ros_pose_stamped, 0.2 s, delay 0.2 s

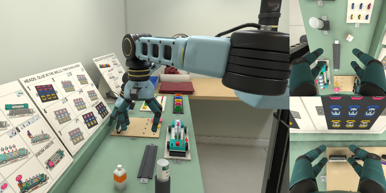R 634 -79 56, 37 1 -93, 2 -100 0, 55, tips 18 -36 131, 19 35 131, -19 35 131, -19 -36 131. L 453 259 201, 0 0 -100, 100 2 0, 69, tips 19 43 131, 19 -43 131, -19 -43 131, -19 43 131. Base. Camera 345 814 450, 16 -95 -28, -99 -16 -1
right_pose: {position: {x: 0.6341, y: -0.0788, z: 0.0562}, orientation: {x: -0.982, y: -0.008, z: -0.190, w: 0.002}}
right_gripper: {position: 0.0546}
right_thumb: {thumb_x: 0.0185, thumb_y: -0.0355, thumb_z: 0.1313}
right_index: {index_x: 0.0186, index_y: 0.0353, index_z: 0.1312}
right_middle: {middle_x: -0.0186, middle_y: 0.0349, middle_z: 0.1313}
right_ring: {ring_x: -0.0186, ring_y: -0.0355, ring_z: 0.1313}
left_pose: {position: {x: 0.4531, y: 0.2588, z: 0.2015}, orientation: {x: 0.700, y: 0.714, z: -0.001, w: 0.001}}
left_gripper: {position: 0.0694}
left_thumb: {thumb_x: 0.0186, thumb_y: 0.0430, thumb_z: 0.1308}
left_index: {index_x: 0.0186, index_y: -0.0426, index_z: 0.1309}
left_middle: {middle_x: -0.0186, middle_y: -0.0428, middle_z: 0.1308}
left_ring: {ring_x: -0.0186, ring_y: 0.0429, ring_z: 0.1310}
base: {forward: 0.0000, left: 0.0000, turn_left: 0.000}

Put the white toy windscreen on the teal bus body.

right_pose: {position: {x: 0.6344, y: -0.0788, z: 0.0529}, orientation: {x: -0.982, y: -0.007, z: -0.191, w: 0.002}}
right_gripper: {position: 0.0453}
right_thumb: {thumb_x: 0.0185, thumb_y: -0.0305, thumb_z: 0.1313}
right_index: {index_x: 0.0186, index_y: 0.0303, index_z: 0.1312}
right_middle: {middle_x: -0.0186, middle_y: 0.0299, middle_z: 0.1313}
right_ring: {ring_x: -0.0186, ring_y: -0.0305, ring_z: 0.1313}
left_pose: {position: {x: 0.4530, y: 0.2585, z: 0.2015}, orientation: {x: 0.700, y: 0.714, z: -0.001, w: 0.000}}
left_gripper: {position: 0.0695}
left_index: {index_x: 0.0186, index_y: -0.0424, index_z: 0.1309}
left_middle: {middle_x: -0.0186, middle_y: -0.0430, middle_z: 0.1307}
left_ring: {ring_x: -0.0186, ring_y: 0.0432, ring_z: 0.1310}
base: {forward: 0.0000, left: 0.0001, turn_left: 0.000}
